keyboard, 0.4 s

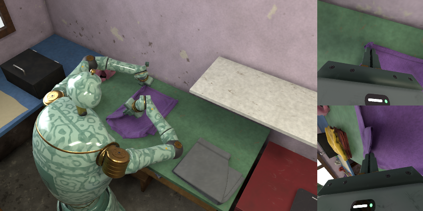R -193 1219 1119, -58 73 35, 65 68 -34, 2. L -82 1242 1389, 11 88 47, 86 15 -48, 4. Base. Camera 1296, 0 72 69, 100 0 0

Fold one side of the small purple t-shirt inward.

R> d30 f18 s14 i1 q7 l2 x1 L> d13 f9 s9 i2 q1 j2 z2
